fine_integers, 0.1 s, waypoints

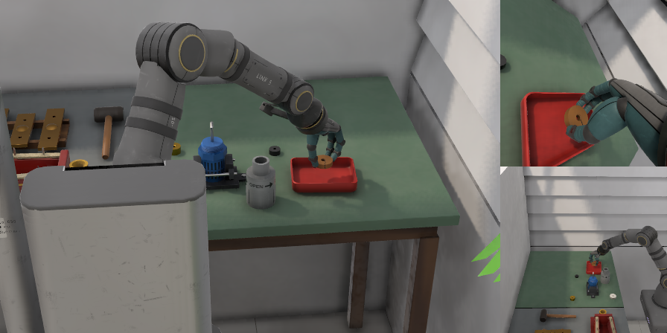R 438 -355 53, 0 0 -100, 60 -80 0, 30, tips 13 18 104, 20 61 105, 5 60 105. Base. Camera -970 -88 935, 84 -7 -53, -9 -100 -1
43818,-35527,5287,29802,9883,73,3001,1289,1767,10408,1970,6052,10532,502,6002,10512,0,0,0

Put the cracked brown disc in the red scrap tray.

43938,-35607,1707,29811,9885,66,1467,1372,3098,10107,1857,5388,10335,503,5302,10309,42,-24,-9
